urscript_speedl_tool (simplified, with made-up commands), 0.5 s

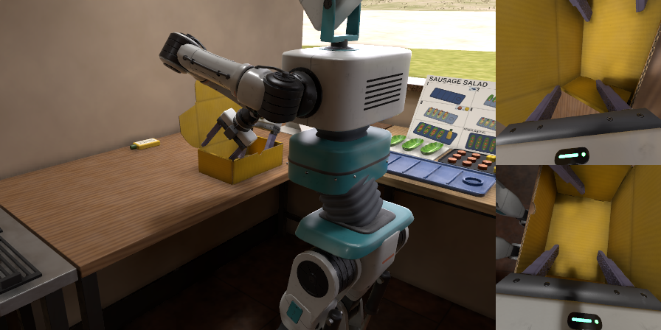R 17 531 1459, -31 89 -34, -73 0 68, 96. L -109 473 1349, -54 74 40, 66 67 -35, 89. Base. Camera 550, 0 36 93, 100 0 0

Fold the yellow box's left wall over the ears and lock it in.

right: speedl(in_tool([0.020, 0.004, -0.014, 0.00, 0.03, 0.00]), a=5)
right: rq_move(63)
left: speedl(in_tool([0.015, 0.003, -0.002, 0.02, 0.06, -0.07]), a=5)
left: rq_move(79)
set_base([0.000, 0.000, 0.002])
